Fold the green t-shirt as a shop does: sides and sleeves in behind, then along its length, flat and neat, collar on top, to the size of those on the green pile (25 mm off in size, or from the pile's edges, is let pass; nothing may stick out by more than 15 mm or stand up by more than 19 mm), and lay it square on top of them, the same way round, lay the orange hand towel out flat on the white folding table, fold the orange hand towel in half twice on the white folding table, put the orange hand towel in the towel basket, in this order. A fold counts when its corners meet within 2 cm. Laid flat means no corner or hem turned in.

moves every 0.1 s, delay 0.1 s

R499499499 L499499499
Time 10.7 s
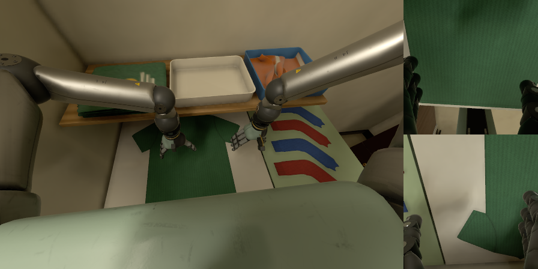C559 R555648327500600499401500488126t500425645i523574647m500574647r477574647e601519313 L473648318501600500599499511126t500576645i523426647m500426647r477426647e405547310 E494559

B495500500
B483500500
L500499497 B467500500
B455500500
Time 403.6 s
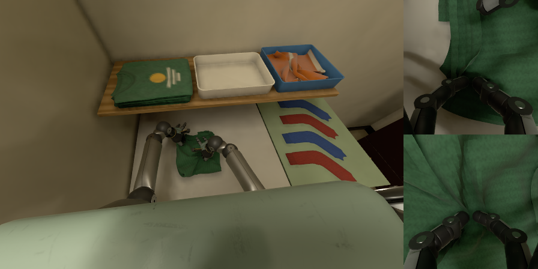C559 R502705340473594518484477596004t500488645i523603629m500510647r477602629e556635253 L469700361531591526512523403003t500511645i523398630m500490647r477397629e449631258 E494559

R506499521500501504500 L499500489
R506500520500501503500 L499503490
R505499519501501502500 L500506490
R505499517501500502500 L500508492
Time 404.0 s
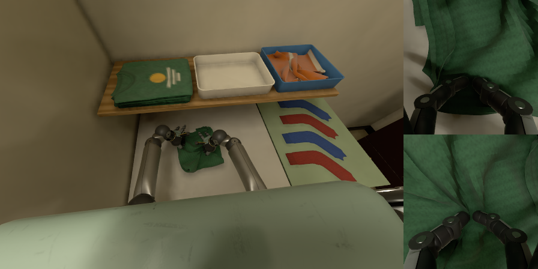C559 R504705348468593518486477596003t500489645i523603629m500510647r477602629e554634259 L469700357531591526512524404003t500511645i523398630m500490647r477397629e449632255 E494559

R505500516500500502500 L499508494
R504499517500501502500 L499508497
R504499516500501502500 L500507500
R504500515 L500505504
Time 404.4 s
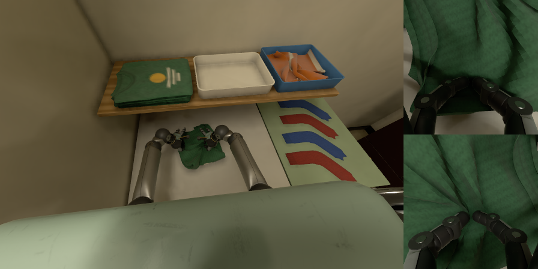C559 R506705357465592519488476596003t500489645i523603629m500510647r477602629e553633267 L469705355531591526512524404003t500511645i523398630m500490647r477397629e448632254 E494559

R504500514500501501500 L499504506
R503500508t500501500 L499502504
R500499502501500501500
R500499499 L500501499
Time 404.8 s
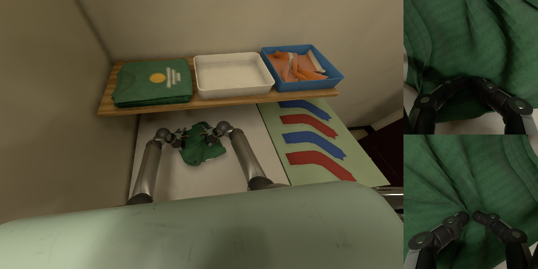C559 R507705362464591519489476596003t500489645i523603629m500510647r477602629e553631271 L469706357531591526512524404003t500511645i523398630m500490647r477397629e447632256 E494559

hold
Lt500501501
hold
R500500500 Lt500502501
R500500500t500500501 L500500499
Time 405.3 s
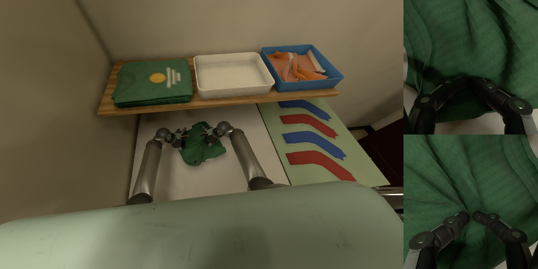C559 R507705362463591519489475596003t500489645i523603629m500510647r477602629e553631270 L469706357531591526512524404002t500510645i523398630m500490647r477397629e447632256 E494559

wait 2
Lt500502501
hold
R500495498 L500496499
R499487495t500500499 L500489498t500503501
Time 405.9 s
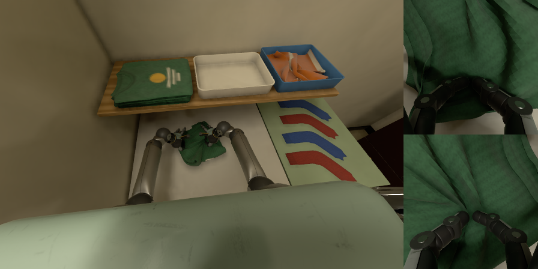C559 R507705362464591519489475596003t500489646i523603629m500510647r477602629e553631271 L469706357531591526512524404003t500511645i523398630m500490647r477397629e447632256 E494559

R498482493499500500500 L500483497501500500500
R499481493 L500480497t500501500
R499482493500500499500 L499480497t500499500
R501484492500500498500 L498483496500500501500
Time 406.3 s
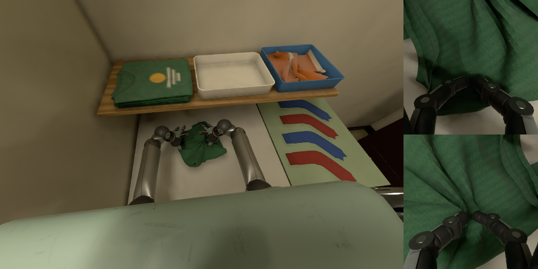C559 R507697359464591519489476596003t500489645i523603629m500510647r477602629e550632267 L468698356531591527512525404005t500513645i523398630m500490647r477397629e450632253 E494559

R503485492500501497500 L497484495501500502500
R506485492501501496500 L495484495502500503500
R510484492501501495500 L492484493502499504500
R513484492501501495500 L489485492501499504500
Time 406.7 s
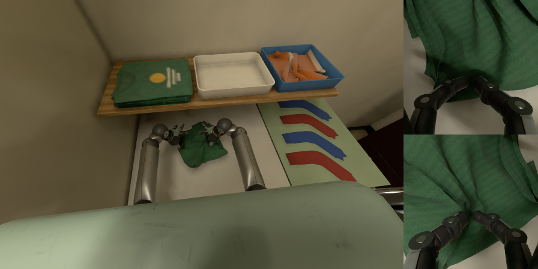C559 R509691356469593520489476596003t500489645i523603629m500510647r477602629e549633263 L467692354528591529511527404004t500512645i523398630m500490647r477397629e451633250 E494559

R517484492501501495500 L486485491501499503500
R520486492500501495500 L484486490502499503500
R522487493500501495500 L482486489502499504500
R524489493501501495500 L479488489501499504500
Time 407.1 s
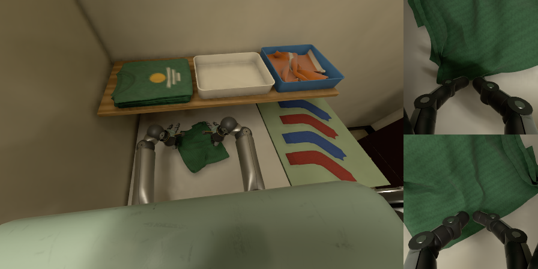C559 R518684353477595522488475596003t500489645i523603629m500510647r477602629e547634258 L459685350522592532511530405004t500512645i523398630m500490647r477397629e451634244 E494559

R526490493501501496500 L478490489501499503500
R527491494501501496500 L478492488501499503500
R527493495500501496500 L478493488502499503500
R529495495500501496500 L477494488502500503500
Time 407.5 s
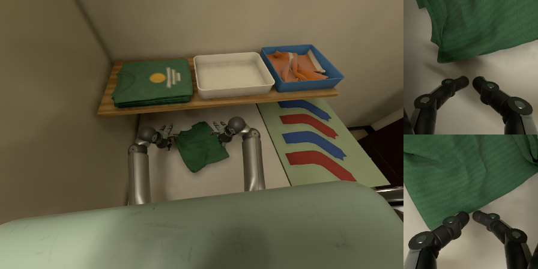C559 R530681351483596523489475596003t500489645i523603629m500510647r477602629e545634255 L449681345517592534511533406004t500512645i523398630m500490647r477397629e452635240 E494559

R528496495501501496500 L477496488501500502500
R529498495501501496500 L477497488501499502500
R523498497500501497500 L483498490501499502500
R510499498 L492499495
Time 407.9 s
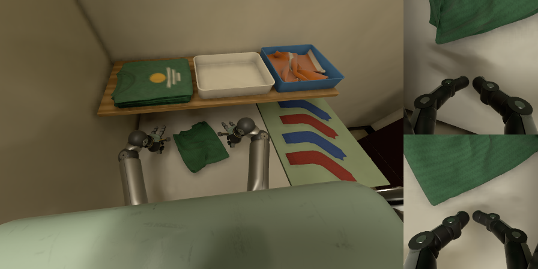C559 R541680350488596524489474596003t500489645i523603629m500510647r477602629e546634254 L441680341514592536511535407004t500512645i523398630m500490647r477397629e453635238 E494559

R501499499
hold
hold
hold
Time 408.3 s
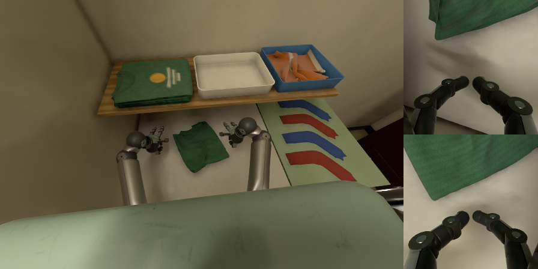C559 R542680349489596524489475596003t500489645i523603629m500510647r477602629e545634254 L440680341514592536511535407004t500512645i523398630m500490647r477397629e453635237 E494559

hold
hold
R500499499
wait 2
R497500497501497499500t500496500m500503500 L500501497
R494502496501494499500t500493500m500507500 L500504494
R492504495500492499500t500490500m500510500 L500505492500500501500
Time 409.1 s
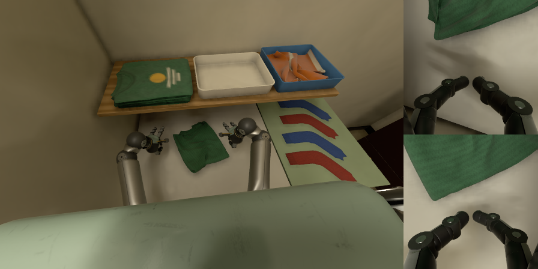C559 R541680349489596524485474596005t500488645i523603629m500511647r477602629e546634253 L440681340514592536511535407004t500512645i523398630m500490647r477397629e453635236 E494559

R491505495500491498500t500488500m500511500 L500505491501500501500
R490505495501490498500t500487500m500512500 L500506490
R490506494501489498500t500487500m500512500 L500507490
R490505494500489498500t500487500m500512500 L500507490501499501500
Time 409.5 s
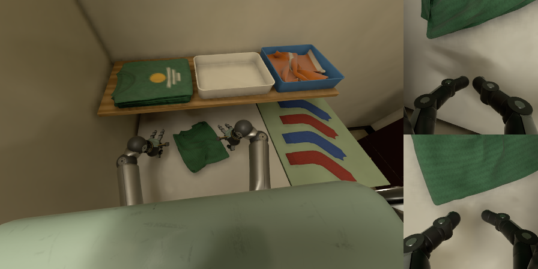C559 R537683347488597523471474592030t500475645i523603629m500523647r477602629e549635253 L440684337513592537510535407004t500512645i523398630m500490647r477397629e450635231 E494559

R490505495500490498500t500487500m500512500 L500506491
R490505496501490498500t500487500m500512500 L500507491
R491505495501491499500t500487500m500512500e512500505 L500506491501500500500
R492504496500492499500t500487500m500513500e508500505 L500506491
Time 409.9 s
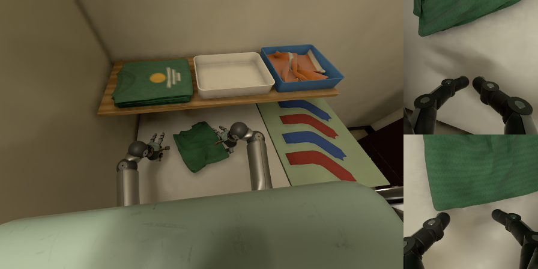C559 R533685345488597522456475587058t500461645i523603629m500537647r477602629e553635253 L440687333512592538511536408004t500512645i523398630m500490647r477397629e447635226 E494559

R493503497500493499500t500487500m500513500e506500503 L500504493
R495502497500495499500t500487500m500512500e503500502 L500502496
Rt500487500m500512500 L500500498
Rt500487500m500512500 L500499499500500501500
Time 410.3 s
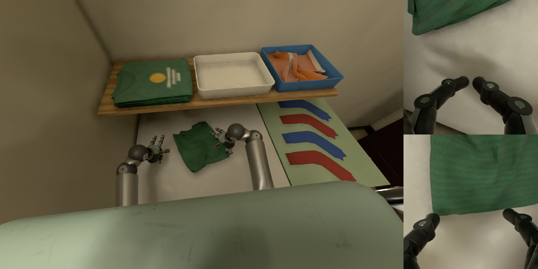C559 R530687344488597521449476582087t500447645i523603629m500552647r477602629e556635254 L439689331511592538511537408004t500512645i523398630m500490647r477397629e445635222 E494559

Rt500486499m500512499
Rt500489500m500511499
Rt500492499
hold
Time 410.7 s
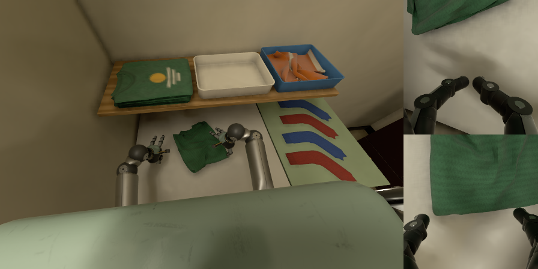C559 R530687344487597521449476582114t500433645i523603629m500566647r477602629e556635254 L439689331511592538511537408004t500512645i523398630m500490647r477397629e444635222 E494559

Rt500498500
hold
hold
R498499500501499500500
